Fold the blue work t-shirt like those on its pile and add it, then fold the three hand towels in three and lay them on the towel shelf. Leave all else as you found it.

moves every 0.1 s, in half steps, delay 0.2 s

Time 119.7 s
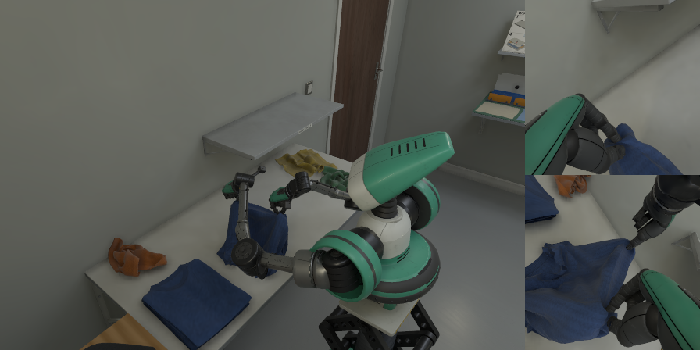C533 R513734547510598519411500547000t509543622i517555624m506545563r490543556l478542551e593731564 L469733571509598518565508424000t516466625i517450625m507455563r490457556l478459551e486711461

R502460498e507462487 L500460500e516466503
R500460500e505462488 L500462500e516466503
R498458500e503462486 L500458500e516468505
R500458500498500500500e503464486 L500460500e516468505
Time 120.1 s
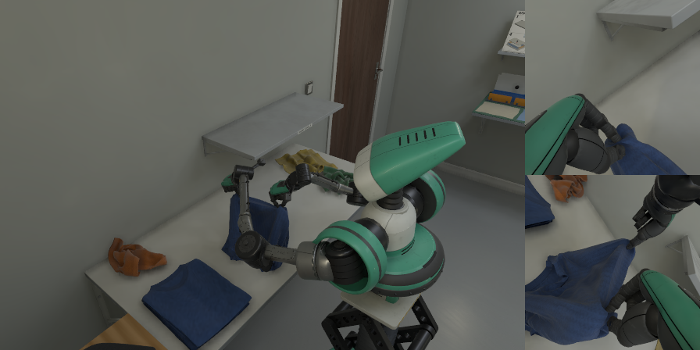C533 R513725547510598519411500547000t509543622i517555624m506545563r490543556l478542551e594723561 L469725571509598518565508424000t516466625i517450625m507455563r490457556l478459551e489704462

R502462500e505466486 L500462500e519470506
R502470500e507470485 L502470500e519474506
R500480500e505482484 L500482500e519486506
Re501498488 L500494500500500498500e512500505
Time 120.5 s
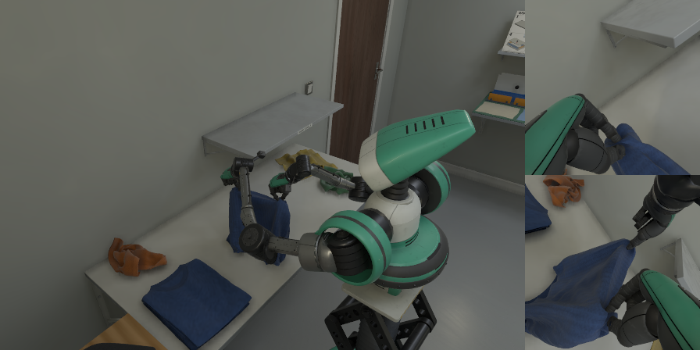C533 R513716547510598518412500547000t509543622i517555624m506545563r490543556l478542551e596714558 L469716571509598518565508424000t516466625i517450625m507455563r490457556l478459551e494696463

R500500500
hold
hold
hold
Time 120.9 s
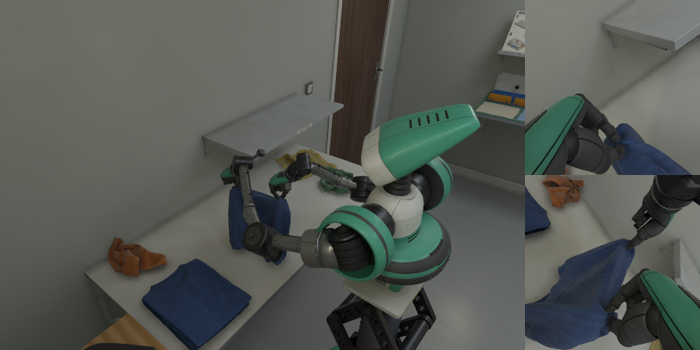C533 R513716547510598518412500547000t509543622i517555624m506545563r490543556l478542551e596714556 L469716571510598518565507424000t516466625i517450625m507455563r490457556l478459551e496696464

hold
hold
hold
hold
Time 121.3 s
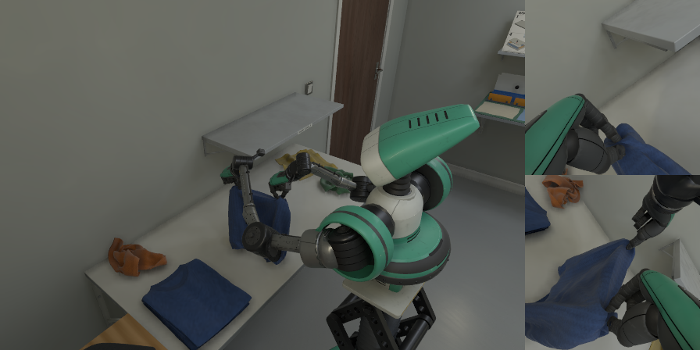C533 R513716548510598518412500547000t509543622i517555624m506545563r490543556l478542551e596714556 L469716571510598518565507424000t516466625i517450625m507455563r490457556l478459551e496696464

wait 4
R500488500500498500500 L498488496500498500500
R498478500500494500500 L491476493502494500500
R496468502502492500500 L487466489502492500500
R496464504502490498500 L485462485502490500500
R494460505502488498500 L484458483502490500500
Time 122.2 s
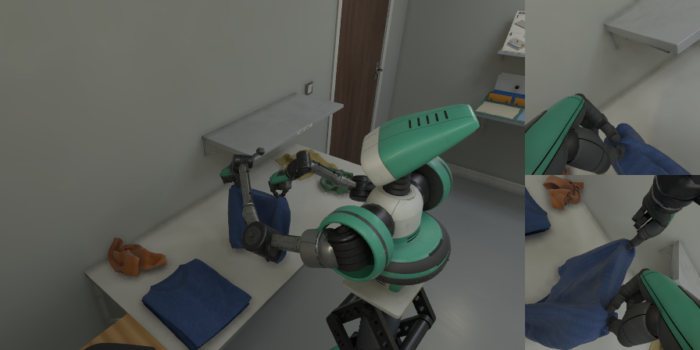C533 R512714548509598519411500545000t509543622i517555624m506545563r490543556l478542551e595713556 L468714571510598519567507426000t516466625i517450625m507455563r490457556l478459551e495696464

R493458507502488500500 L482458483502488500500
R491456509502486500500 L482458483502486500500
R491456509502486500500 L480458484502486500500
R491460511502484500500 L480460482502484500500
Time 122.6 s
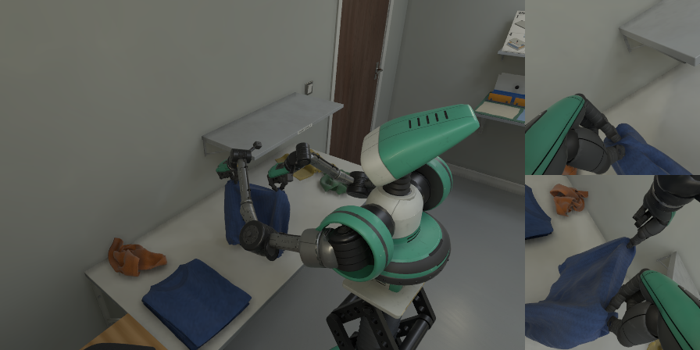C533 R511706549509597521407500538000t509543622i517555624m506545563r490543556l478542551e592709558 L465706568509597521572508431000t516466625i517450625m507455563r490457556l478459551e493693463

R491466511502482500500 L480464482502482502500
R489468515502480500500 L482468483504480502500
R487472517504480500500 L483470485504478500500
R488472519504478502500 L483472485504478500500
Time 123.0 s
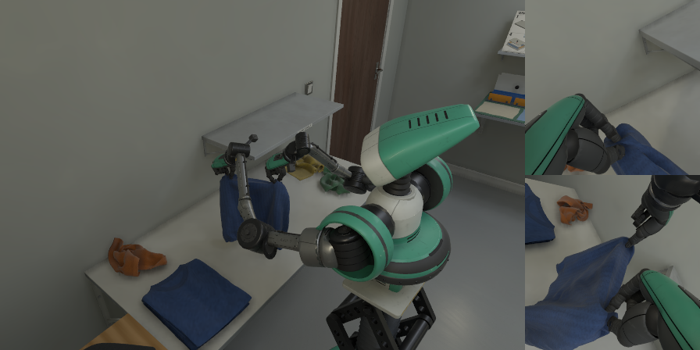C533 R509698551506597523404500527000t509543622i517555624m506545563r490543556l478542551e590704559 L461698564506597524579510440000t515466625i517450625m507455563r490457556l478459551e492690462

R488476521504478500500 L485474487504478500500
R488476523504478500500 L485478487504478500500t503472489
R488480525502480500500 L487480487502478500500
R490482525502482502500 L487482489502480500500i504524488
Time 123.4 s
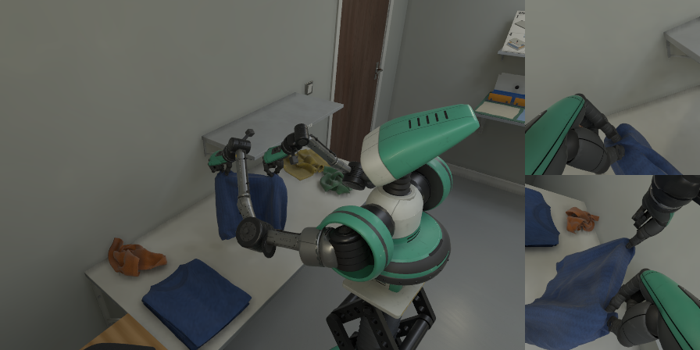C533 R506692555503596527401500512000t509543622i517555624m506545563r490543556l478542551e589700561 L457692561502596527588511454000t515466625i517450625m507455563r490457556l478459551e491689462

R490486523504482502500 L489486491502482500500
R490490523504484500500 L489490491502484500500
R490492521502486500500 L491492493502484500500i505525487
R491494517502488500500 L492494495502486500500
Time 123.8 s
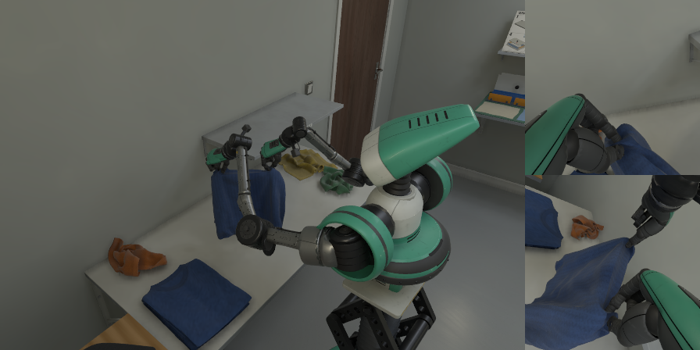C533 R503689561498595530400499496000t509543622i517555624m506545563r490543556l478542551e590697563 L454688559498596529594512469000t514466625i517450625m507455563r490457556l478459551e491687463

R495496514502490500500 L494496497502490500500
R499498508500494500500
L500498498500498500500
hold
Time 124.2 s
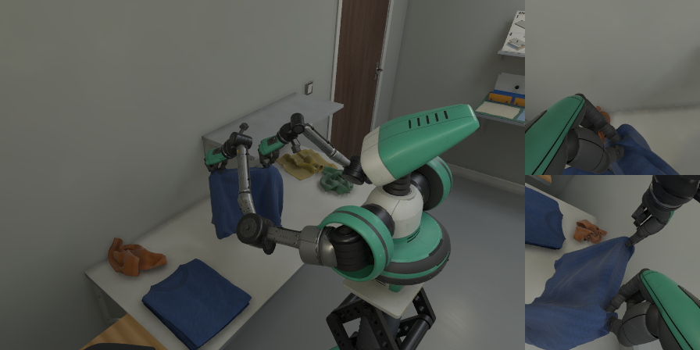C533 R501688564497595531401500489000t509543622i517555624m506545563r490543556l478542551e590695564 L452688558496595531597512477000t514466625i517450625m507455563r490457556l478459551e492686463

hold
hold
hold
hold
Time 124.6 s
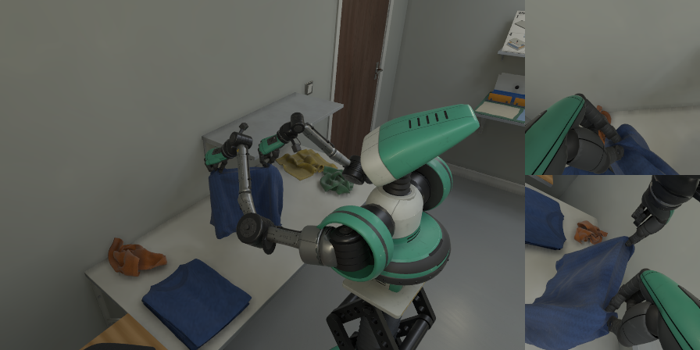C533 R501688565496595530401500488000t509543622i517555624m506545563r490543556l478542551e590696564 L452688558496595530597512478000t514466625i517450625m507455563r490457556l478459551e492686463

hold
hold
hold
hold
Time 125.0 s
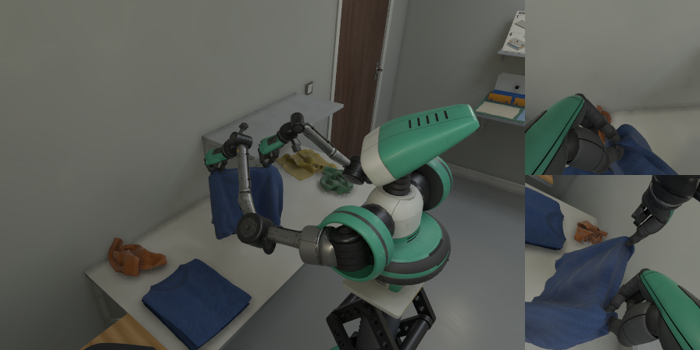C533 R501688565496595530401500488000t509543622i517555624m506545563r490543556l478542551e590696564 L452688558496595530597512478000t514466625i517450625m507455563r490457556l478459551e492686463

hold
hold
hold
hold
hold
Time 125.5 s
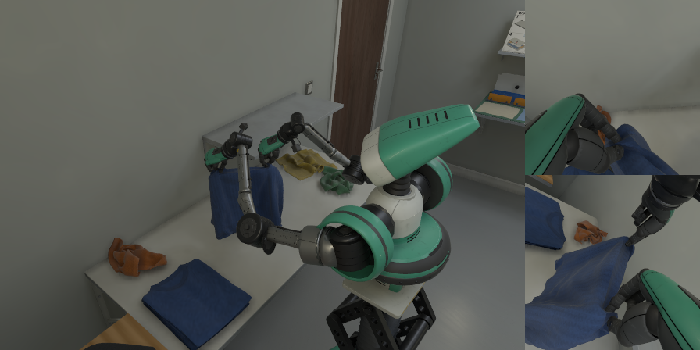C533 R501688565496595530401500488000t509543622i517555624m506545563r490543556l478542551e590696564 L452688558496595530597512478000t514466625i517450625m507455563r490457556l478459551e492686463

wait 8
B502503505
B506510517
B511519533
B516529549
B519537561
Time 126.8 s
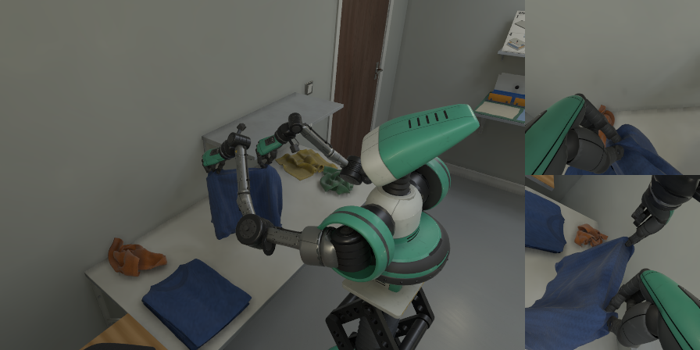C533 R497687562494595530401499485000t509543622i517555624m506545563r490543556l478542551e586696563 L448687554494595530597512481000t513466625i517450625m507455563r490457556l478459551e490686461

B521541569
B522542571
B521541569
B519537563
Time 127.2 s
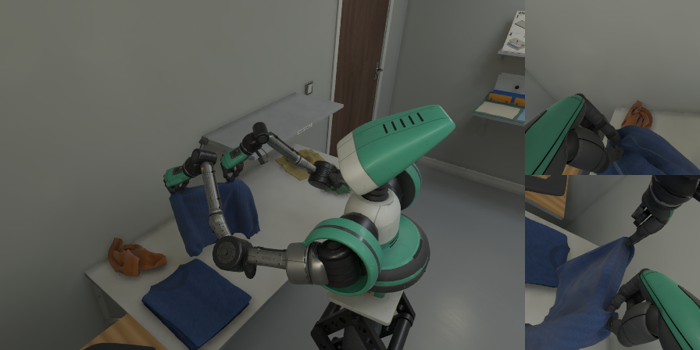C533 R463688536490595529405500467000t509543622i517555624m506545563r490543556l478542551e555696555 L416688519489595529599511499000t513466625i517450625m507455563r490457556l478459551e477686439

Lt505472489 B516531553
B512522538
B507512521
hold
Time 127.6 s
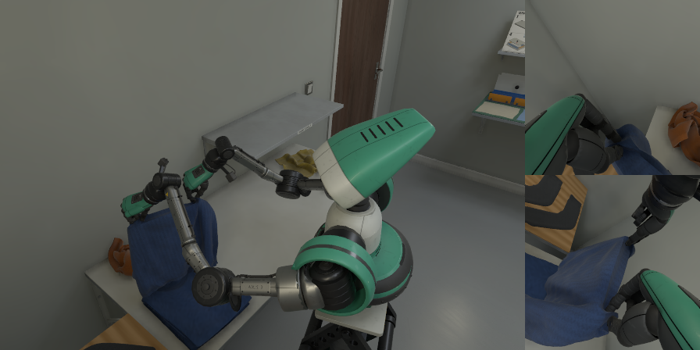C533 R435688504485595527413500451000t509543622i517555624m506545563r490543556l478542551e518695538 L392688479485595527598511516000t512465624i517450625m507455563r490457556l478459551e466686407

hold
hold
hold
hold
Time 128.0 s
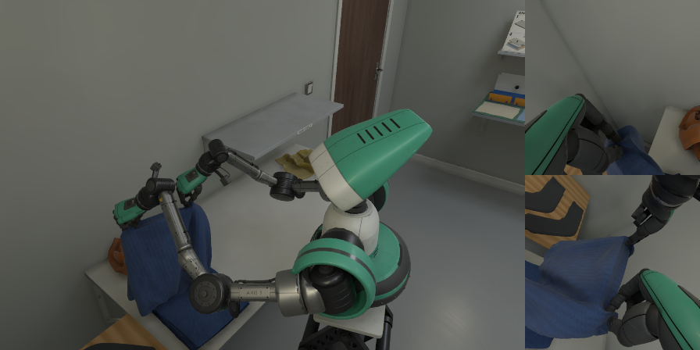C533 R435688503484595526414500450000t509543622i517555624m506545563r490543556l478542551e516695536 L392687477484595526598512517000t512465625i517450625m507455563r490457556l478459551e466686406

hold
hold
hold
hold
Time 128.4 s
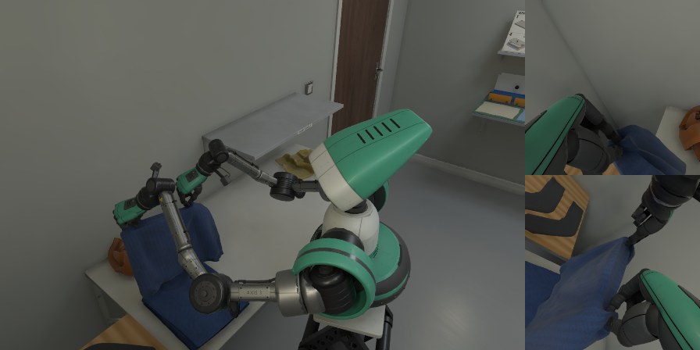C533 R434688502485595527414500450000t509543622i517555624m506545563r490543556l478542551e516696537 L391688476484595526598511518000t512465625i517450625m507455563r490457556l478459551e466686406

hold
hold
hold
hold
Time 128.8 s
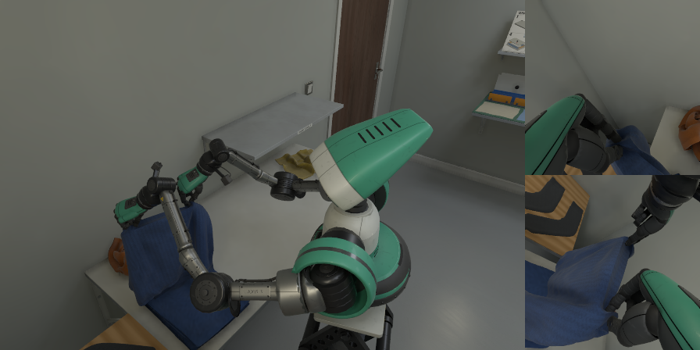C533 R435688503484595526414500450000t509543622i517555624m506545563r490543556l478542551e516696537 L392688477484595526598512518000t512465625i517450625m507455563r490457556l478459551e466686406

hold
hold
hold
hold
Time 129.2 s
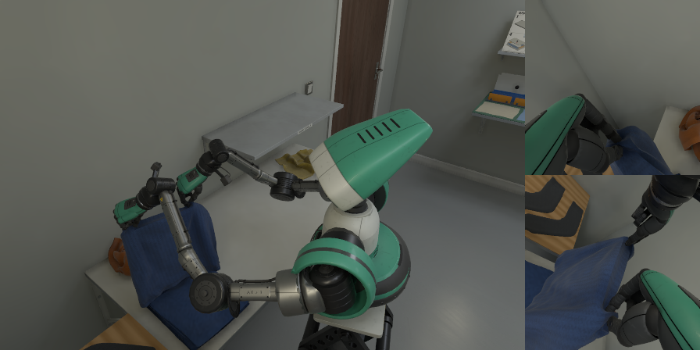C533 R435688503484595526414500450000t509543622i517555624m506545563r490543556l478542551e516696537 L392688477484595526598512518000t512465625i517450625m507455563r490457556l478459551e466686406

hold
hold
hold
hold
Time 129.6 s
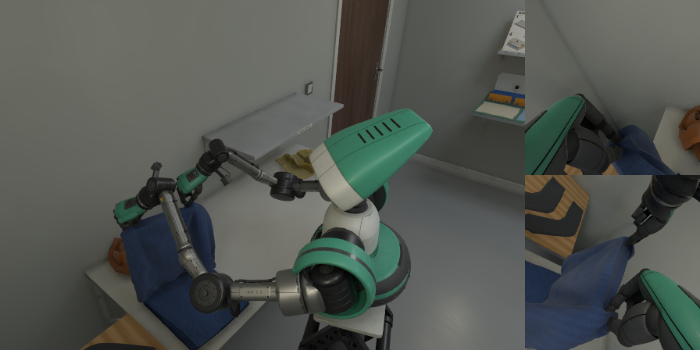C533 R435688503484595526414500450000t509543622i517555624m506545563r490543556l478542551e516696537 L392688477484595526598512518000t512465625i517450625m507455563r490457556l478459551e466686406

hold
hold
hold
hold
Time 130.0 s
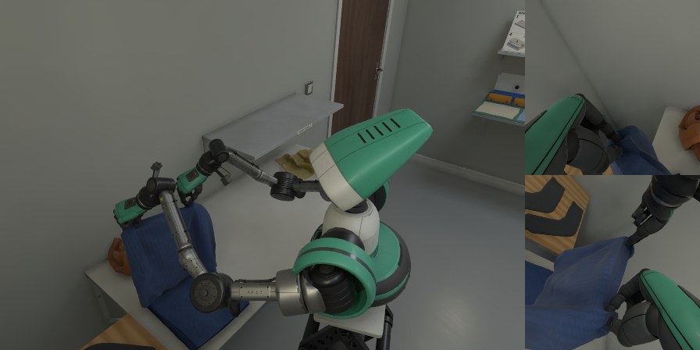C533 R435688503484595526414500450000t509543622i517555624m506545563r490543556l478542551e516696537 L392688477484595526598512518000t512465625i517450625m507455563r490457556l478459551e466686406

hold
hold
hold
hold
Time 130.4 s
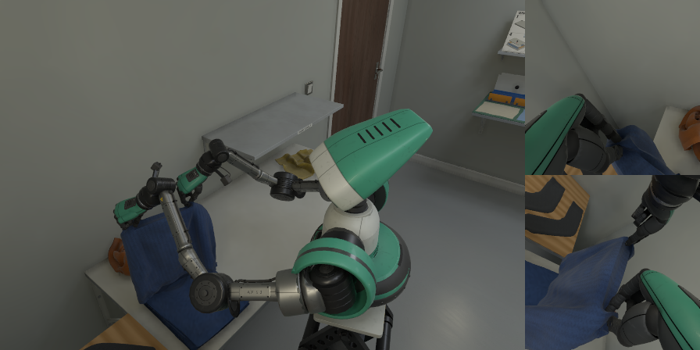C533 R435688503484595526414500450000t509543622i517555624m506545563r490543556l478542551e516696537 L392688477484595526598512518000t512465625i517450625m507455563r490457556l478459551e466686406

hold
hold
hold
hold
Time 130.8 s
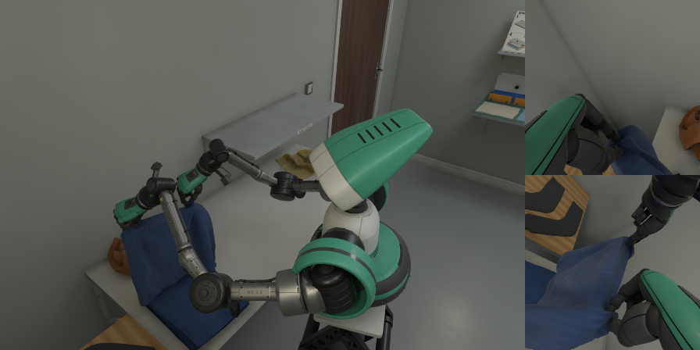C533 R435688503484595526414500450000t509543622i517555624m506545563r490543556l478542551e516696537 L392688477484595526598512518000t512465625i517450625m507455563r490457556l478459551e466686406

hold
hold
hold
hold
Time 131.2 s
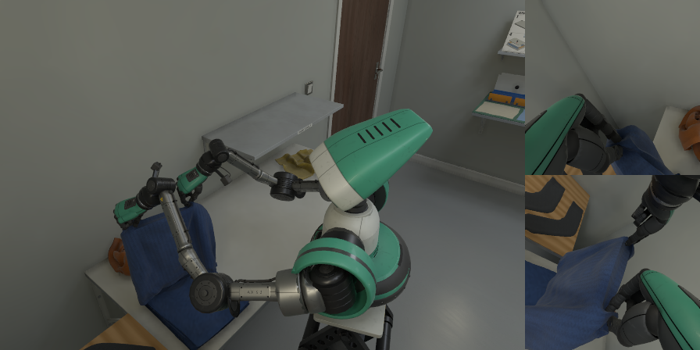C533 R435688503484595526414500450000t509543622i517555624m506545563r490543556l478542551e516696537 L392688477484595526598512518000t512465625i517450625m507455563r490457556l478459551e466686406

hold
hold
hold
hold
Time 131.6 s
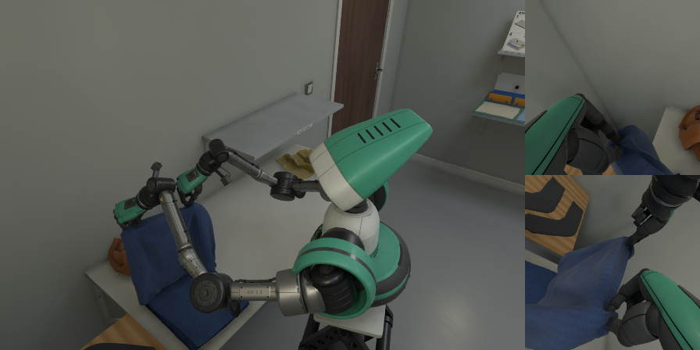C533 R435688503484595526414500450000t509543622i517555624m506545563r490543556l478542551e516696537 L392688477484595526598512518000t512465625i517450625m507455563r490457556l478459551e466686406

hold
hold
hold
hold
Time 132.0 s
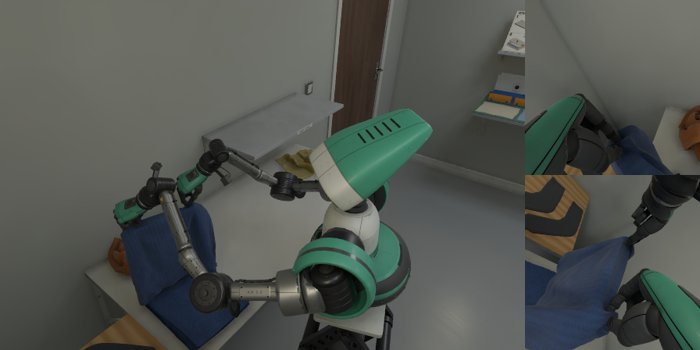C533 R435688503484595526414500450000t509543622i517555624m506545563r490543556l478542551e516696537 L392688477484595526598512518000t512465625i517450625m507455563r490457556l478459551e466686406

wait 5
R497500506502496500500 L498500502502498502500
R493500513504494502500 L497500506502496504500
R488500519506490503500 L495500510504494504500
R486498521506488503500 L495498512505494506500
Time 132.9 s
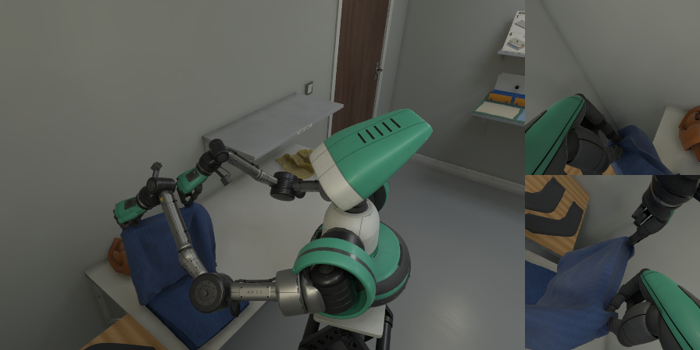C533 R434688503484595527414500448000t509543622i517555624m506545563r490543556l478542551e516695537 L392688477483595527598512519000t512465625i517450625m507455563r490457556l478459551e466687406

R484498525506486503500 L493498515507492505500
R482500528508486503500 L493500517507492505500
R481500532508486505500 L491500517507492507500
R481500532510484505500 L491500517507490509500
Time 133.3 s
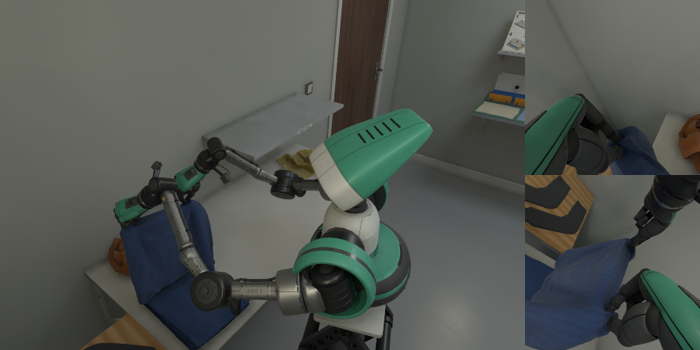C533 R431688507480593530418501442000t509543622i517555624m506545563r490543556l478542551e517694538 L390688480479593529596514523000t512465624i517450625m507455563r490457556l478459551e466687408

R479500534510482505500 L492500519509490507500
R479500534510482505500 L492500519509490507500
R477500536510482505500 L490500519509488509500
R477500534510482505500 L490500519509488509500
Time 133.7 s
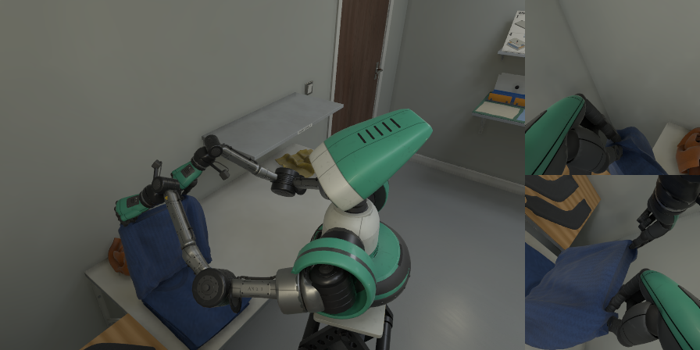C533 R426688514473590534425503433000t509543622i517555624m506545563r490543556l478542551e518693540 L388688484472591532594518530000t512465624i517450625m507455563r490457556l478459551e467687411

R479500534510482505500 L492500519509490507500
R481500532508482505500 L492500519507490507500
R481500532508484505500 L491498517507490507500
R481500530508486505500 L491498517507492507500
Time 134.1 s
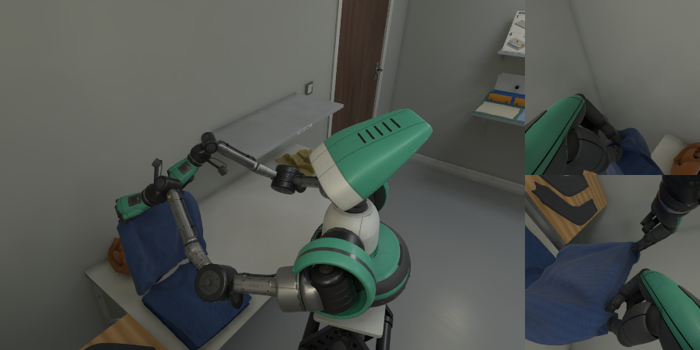C533 R421688522465587536434505425000t509543622i517555624m506545563r490543556l478542551e518691542 L386688488465587535590521539000t512465624i517450625m507455563r490457556l478459551e468687414

R484500527508486505500 L493500513507492507500
R486500523508488503500 L493500513507492505500
R488500519506490503500 L495500510504494504500
R491500515504492502500 L497498508502496504500
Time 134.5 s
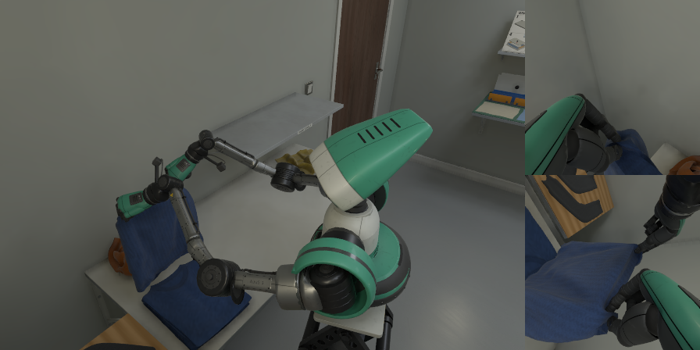C533 R417688528458583537443508418000t509543622i517555624m506545563r490543556l478542551e518689542 L384688491458583537586523545000t511465624i517450625m507455563r490457556l478459551e469687418

R495498510502494502500 L498500504
L500500500502498502500
L500498498
L500498498500500500500
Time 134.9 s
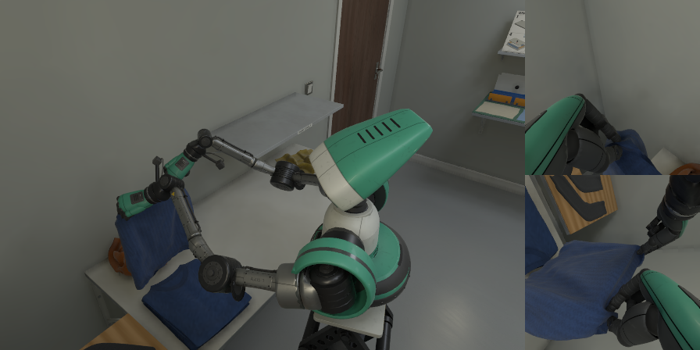C533 R414688532455581537448510415000t509543622i517555624m506545563r490543556l478542551e517688542 L382688493455581537584524549000t511465624i517450625m507455563r490457556l478459551e469686420

hold
R502500500
hold
hold
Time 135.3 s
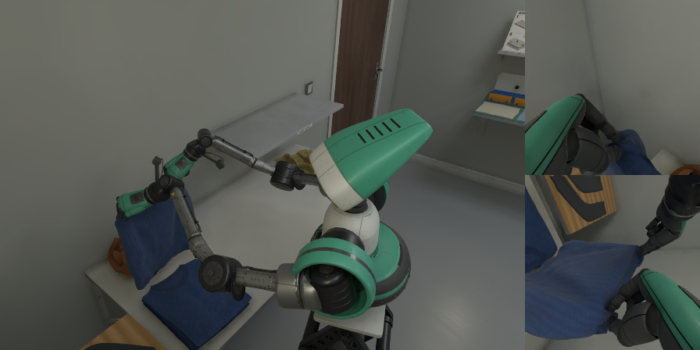C533 R414688531454581537448510415000t509543622i517555624m506545563r490543556l478542551e517688542 L382688493455581538584524549000t511465624i517450625m507455563r490457556l478459551e470686420

hold
hold
hold
hold
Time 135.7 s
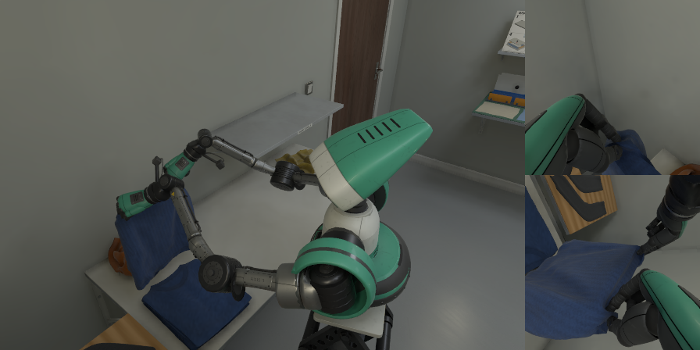C533 R414688531455581537448510415000t509543622i517555624m506545563r490543556l478542551e517688542 L382688493455581538584524549000t511465624i517450625m507455563r490457556l478459551e470686420

hold
hold
hold
hold
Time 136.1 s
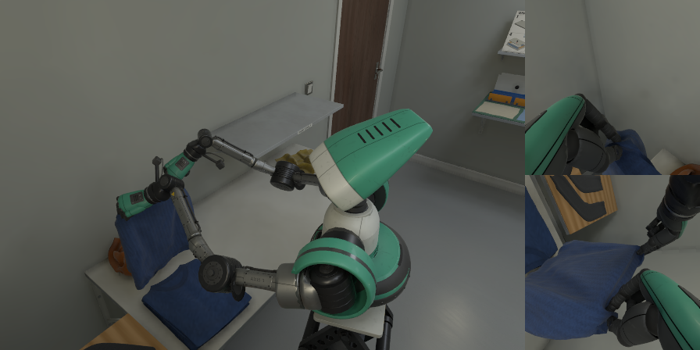C533 R414688532455581537448510415000t509543622i517555624m506545563r490543556l478542551e517688542 L382688493455581538584524549000t511465624i517450625m507455563r490457556l478459551e470686420

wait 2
R494508505 L494508505
R489518509 L489518509
R487524513 L485524513
R487526513 L485526511
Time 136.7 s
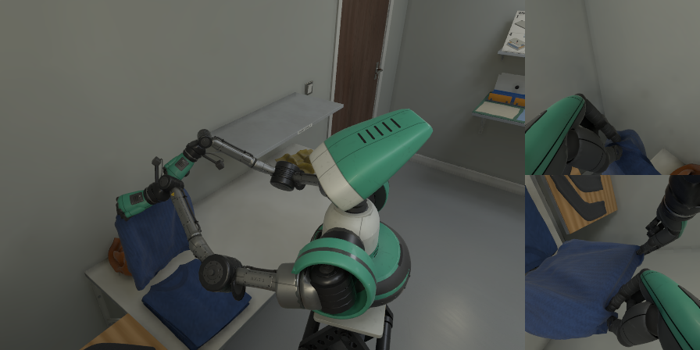C533 R413689532455581537448510415000t509543622i517555624m506545563r490543556l478542551e517688542 L382689494455581538584524549000t511465624i517450625m507455563r490457556l478459551e470686421

R489528509 L491528509
R494530505 L494530505
R502530498502500500500 L502530498
R509532493 L507530493500500502500
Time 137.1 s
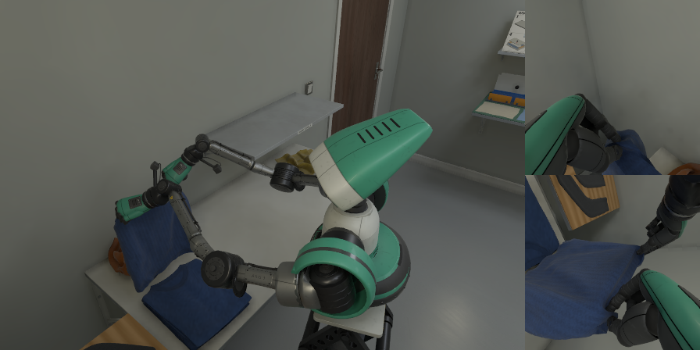C533 R411695535455581537448510415000t509543622i517555624m506545563r490543556l478542551e517689541 L379695496455581538584524549000t511465624i517450625m507455563r490457556l478459551e471686424

R517532486502500502500 L517532486
R524534482 L524534480502500502500e497538462
R532534477 L532534475
R538534471502500502500 L535534469502500502500
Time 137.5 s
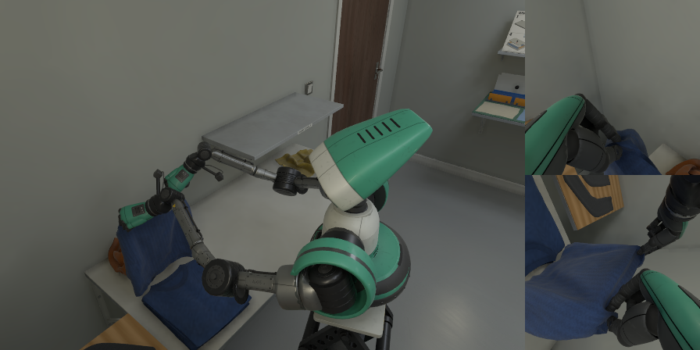C533 R413702533454580538448510415000t509543622i517555624m506545563r490543556l478542551e519694542 L381702495454581538584524549000t511465624i517450625m507455563r490457556l478459551e471691421

R541534466 L541536464
R543536464 L545538462
R543536464500500502500 L545538464500500502500
R543538464 L543540464502500502500
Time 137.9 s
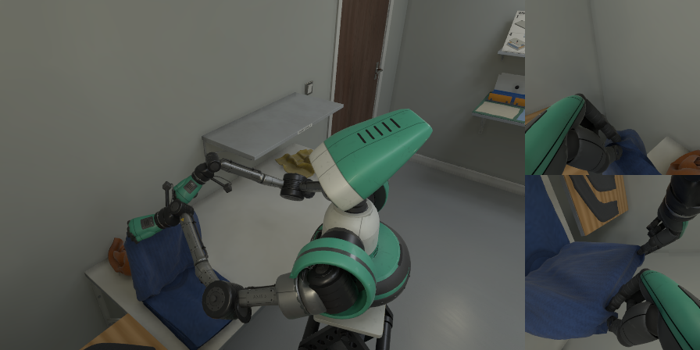C533 R420710526453579539447511416000t509543622i517555624m506545563r490543556l478542551e526702545 L388709488453579539583525549000t511465624i517450625m507455563r490457556l478459551e472701411

R541542468502500502500 L541542466
R539544468 L539542466e516528452
R537544469 L537544469500500502500e516526452
R537542469 L537544467e518526452
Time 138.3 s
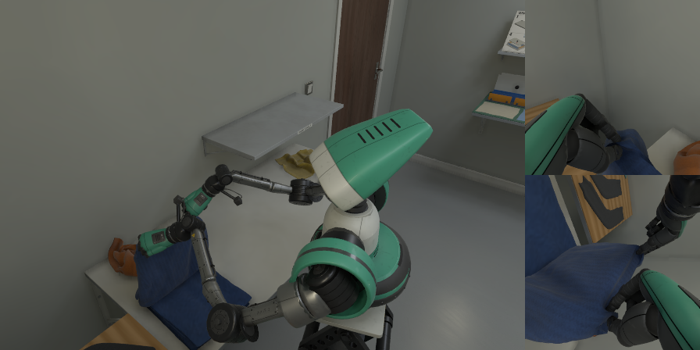C533 R429718519452578540447511416000t509543622i517555624m506545563r490543556l478542551e534709546 L397718481452578540583525550000t511465624i517450625m507455563r490457556l478459551e475710401

R539544468502500500500 L539546466
R539544468502500502500 L539542466502500500500
R539544466 L539544466
R539544468 L539546468
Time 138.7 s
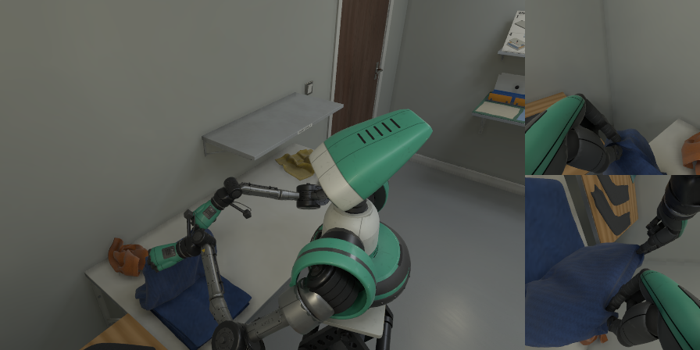C533 R437727513452578540447511416000t509543622i517555624m506545563r490543556l478542551e541715547 L405727474452578540583526550000t511465624i517450625m507455563r490457556l478459551e479715391

R539544468502500502500 L539546468500500502500
R539546468 L537546469
R539546468 L537546467502500502500e524510458
R537546469502498500500 L537546469
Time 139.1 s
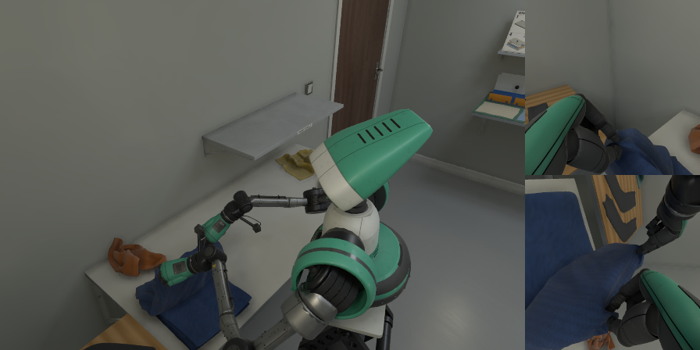C533 R445737506451577541447511416000t509543622i517555624m506545563r490543556l478542551e548720546 L413737468451577541582526550000t511465624i517449625m507455563r490457556l478459551e485720382

R536546471502498502500 L538546471
R536546471502500502500 L536546471500500502500
R536544471 L534544471
R536544471 L534544471500500502500
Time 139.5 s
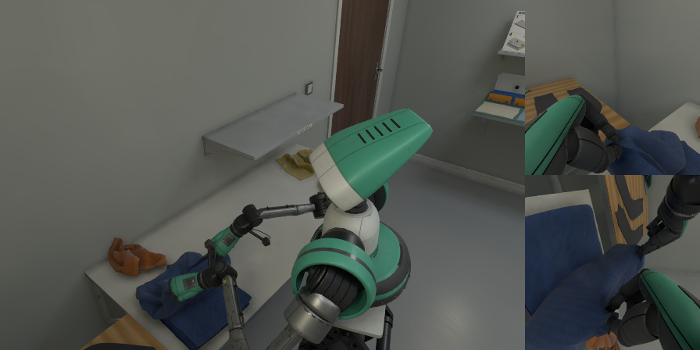C533 R453748499450576542447511416000t509543622i517555624m506545563r490543556l478542551e557725544 L422748461450576542582526550000t511465624i517449625m507455563r490457556l478459551e492723372

R534542473502500502500 L534544473502500502500
R532542475 L534542473e521498470
R532540473 L532540473
R532538473 L530538473
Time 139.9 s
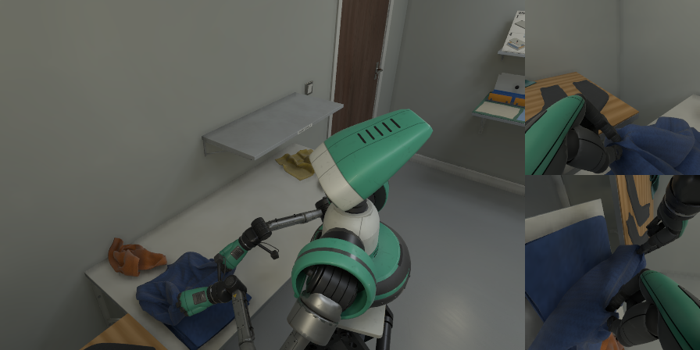C533 R460757493449575543447512416000t509543622i517555624m506545563r490543556l478542551e564729542 L429757455449575543582527551000t511465624i517449625m507455563r490457556l478459551e497724365

R532538475500498502500 L530538475500500500500
R530534477 L528534475500500502500
R528532477502500500500 L526532478
R526530478 L526530478
